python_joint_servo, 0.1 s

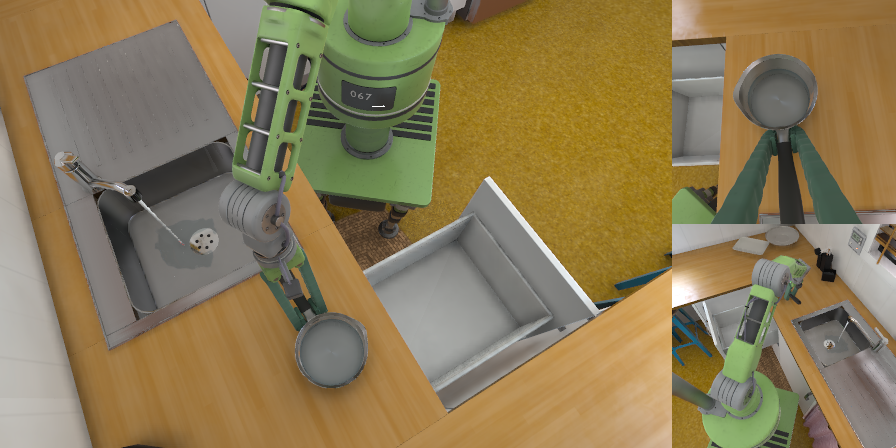R joints 10 49 79 -157 -42 -68, 809 -42 969, 25 22 -94, 68 -73 1, 20. Torso joints 46. Camera 957 47 1788, -39 -7 -92, -16 99 -1
arm.servo_j([0.169, 0.857, 1.370, -2.746, -0.740, -1.193])
arm.gripper.move(0.020)
torso.move(0.046)

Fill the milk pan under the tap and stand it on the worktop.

arm.servo_j([0.161, 0.885, 1.348, -2.708, -0.729, -1.232])
arm.gripper.move(0.001)
